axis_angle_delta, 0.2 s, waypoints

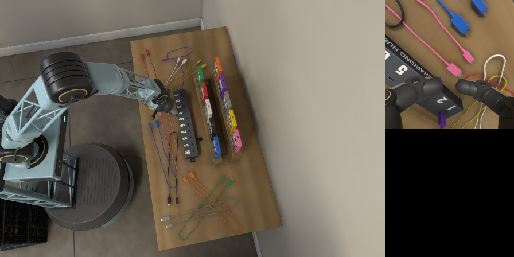R 631 248 73, 6 14 -99, -82 57 3, 17, tips 0 -21 158, 30 124 157, 0 19 160, -30 125 157. Base. Camera 737 -374 1420, 2 35 -94, 100 -6 0

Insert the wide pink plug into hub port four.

position: 0.0 -0.3 -1.5; rotation: 0.03 0.29 0.96 7.6; thumb: 0.0 0.0 0.0; index: 0.0 -0.1 0.0; middle: 0.0 0.0 0.0; ring: 0.0 0.0 0.0
base: 0.0 0.0 0.0
